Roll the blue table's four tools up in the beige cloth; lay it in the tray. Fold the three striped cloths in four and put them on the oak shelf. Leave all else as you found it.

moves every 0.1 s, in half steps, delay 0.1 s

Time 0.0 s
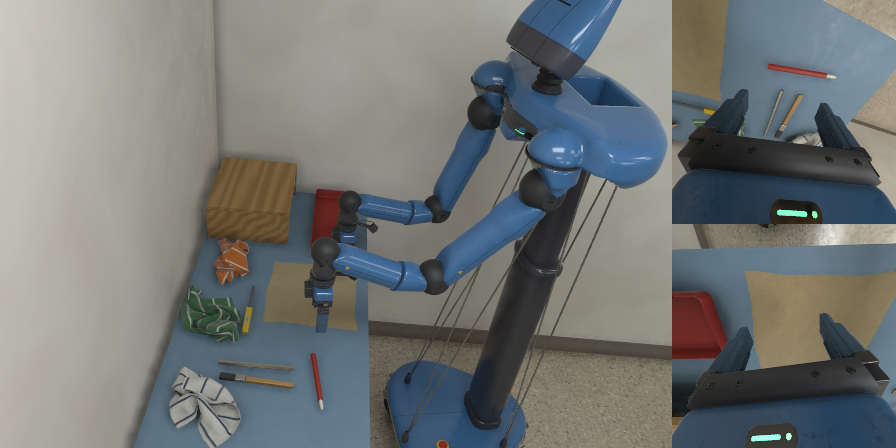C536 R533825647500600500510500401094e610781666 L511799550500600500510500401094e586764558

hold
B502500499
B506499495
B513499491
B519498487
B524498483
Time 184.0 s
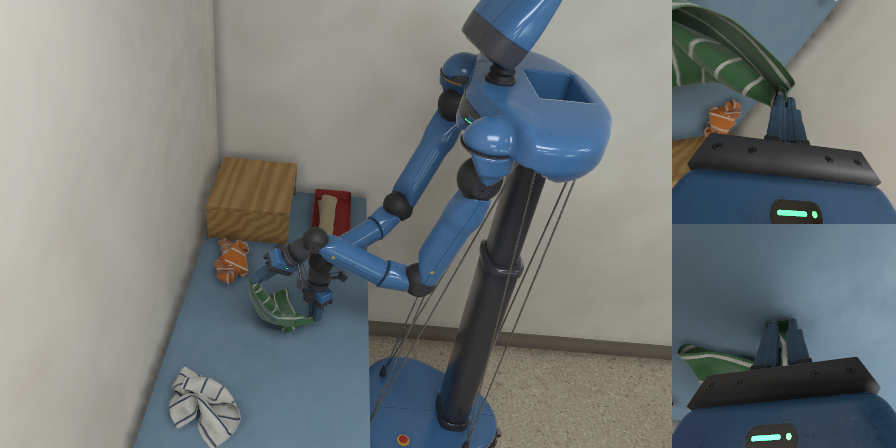C536 R511850602500600499562500422014e573769648 L463795582429570504436439453002e581779572

hold
R502506501502500499500
R502506501502500499497
hold
R502506501500500500497
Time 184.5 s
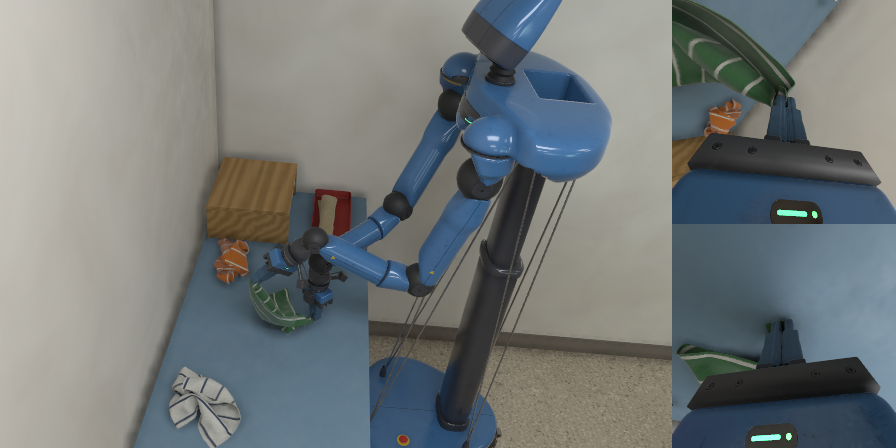C536 R511850602500600499562500422005e572769648 L463795582429570504436439453002e581779572

hold
hold
hold
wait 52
R501500504496500495500
R501492504493500492500
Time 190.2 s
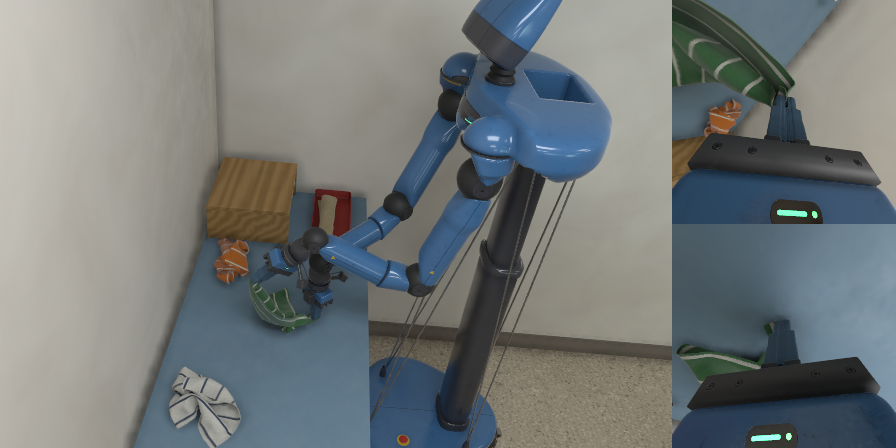C536 R511850601499600499562500422000e573769648 L463795582429570504436439453002e581779572

R499488504491500492500
R499486502492500494512
R501488502
R499490502499500498523
R499492502
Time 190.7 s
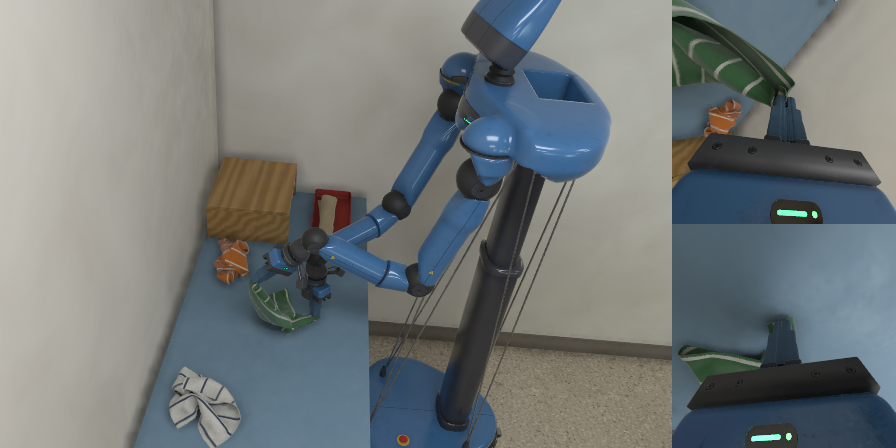C536 R511847602505600493562491422006e572769651 L463796582429570504436439453002e581779572

R499494502500500500514
R499496502
hold
hold
R500498500
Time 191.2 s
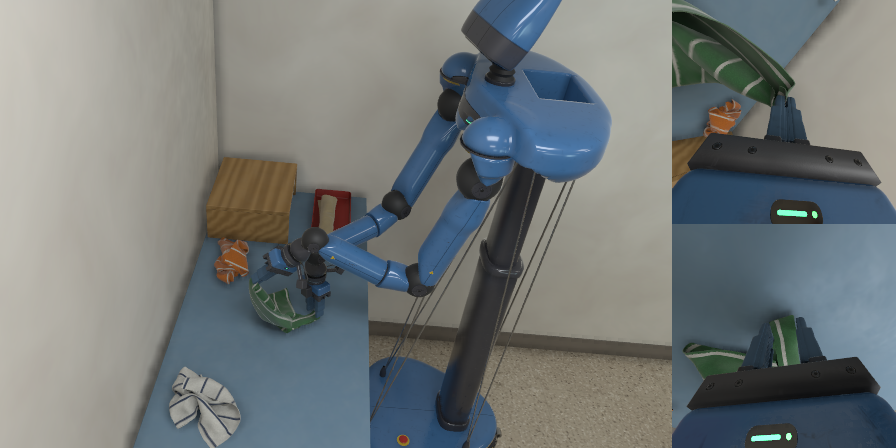C536 R511846603506600493562491422034e572769651 L463795582429570504436439453002e581779572

hold
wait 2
R497504503
R492508507
R492510507
R495512506
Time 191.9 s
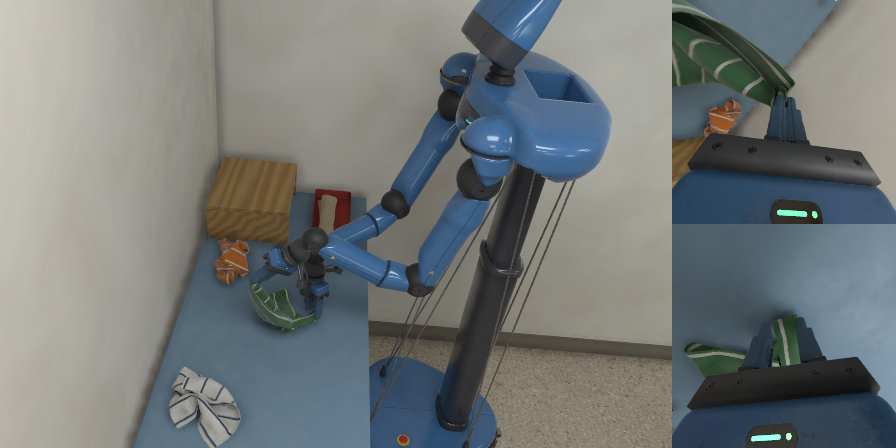C536 R509847604506600493562491422034e571769651 L463795582429570504436439453002e581779572

R499512502
R500512500
R500512500
R500510500
R500506500
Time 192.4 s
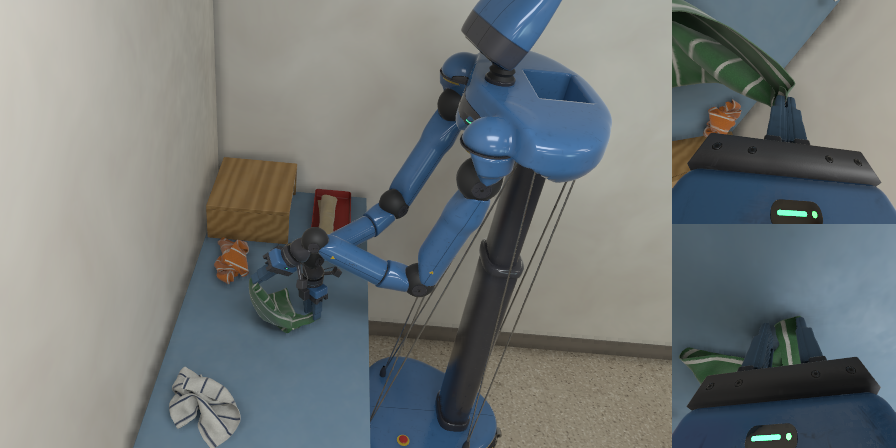C536 R509850604506600493562491422034e570768650 L463795582429570504436439453002e581779572

hold
hold
hold
hold
R503506497498500501496
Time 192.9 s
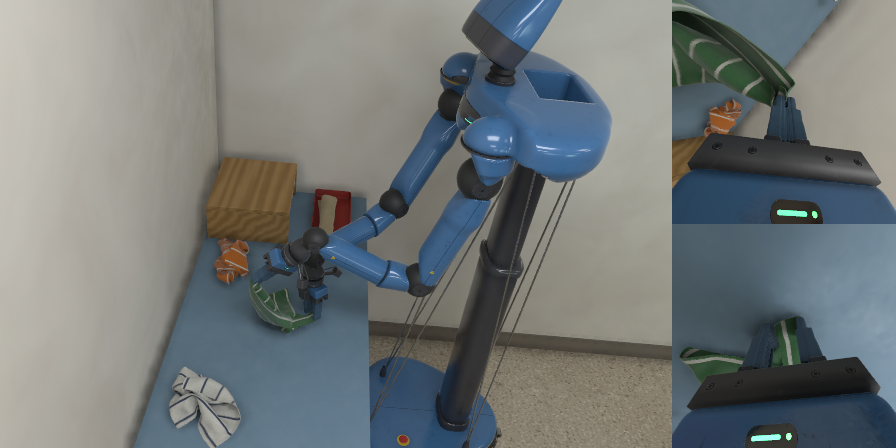C536 R509850604505600493562491422034e570768650 L463795582429570504436439453002e581779572

R505506494498500501493
R507506494
R508506491
R509506489
R509504489499500498493
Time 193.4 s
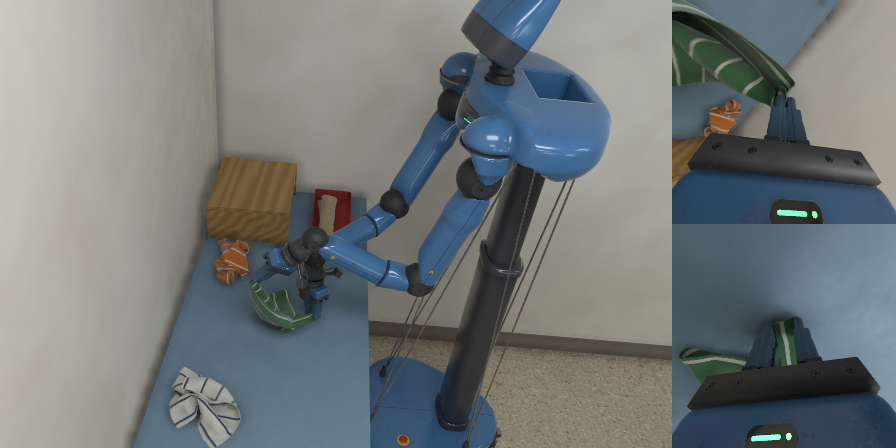C536 R509850604505600493562492422028e570768650 L463796582429570504436439454002e581779572

R510504491
R507504494499500498493
hold
R502504499500500500495
hold
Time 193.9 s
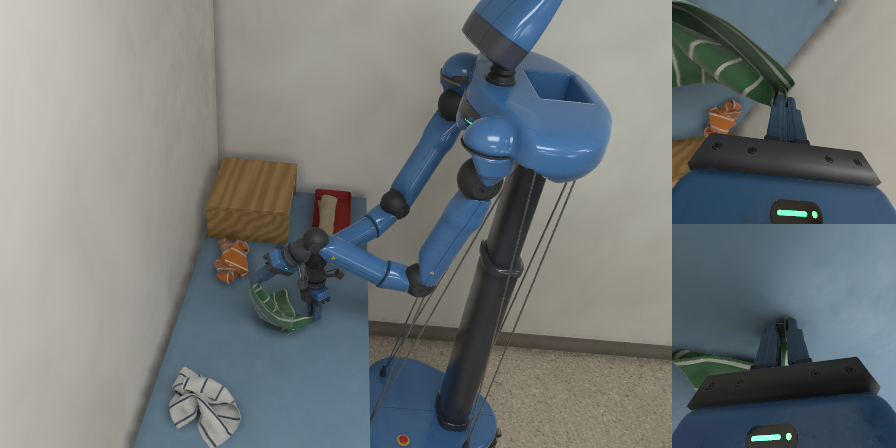C536 R511850602506600493562491422009e570768649 L463795582429570504436439453002e581779571

R504504501500500500497
R504504499
R502504499500500500504
R502504501
hold
